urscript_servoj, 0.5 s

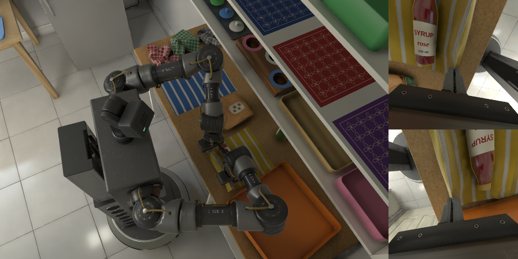R joints 103 24 -110 126 -71 2 90, 412 -164 906, -1 1 -100, 98 18 -1, 2. L joints 109 -5 -114 115 -60 7 128, 383 -2 907, 0 0 -100, -98 -18 0, 2. Torso joints 711. Base. Camera 129 -456 2175, 15 41 -90, 95 -30 2
servoj([1.7932, 0.4233, -1.9161, 2.2058, -1.2409, 0.0267, 1.5649]) # right
rq_move(250) # right
servoj([1.8972, -0.0826, -1.9824, 2.0099, -1.0419, 0.1196, 2.2354]) # left
rq_move(249) # left
set_torso([0.711])
set_base([0.000, 0.000, 0.0000])

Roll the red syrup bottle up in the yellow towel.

servoj([1.8860, 0.3983, -1.9665, 2.0989, -1.1885, 0.1295, 1.4809]) # right
rq_move(243) # right
servoj([1.9415, -0.0408, -1.9759, 1.9392, -1.0530, 0.2044, 2.1362]) # left
rq_move(242) # left
set_base([0.000, 0.000, 0.0002])
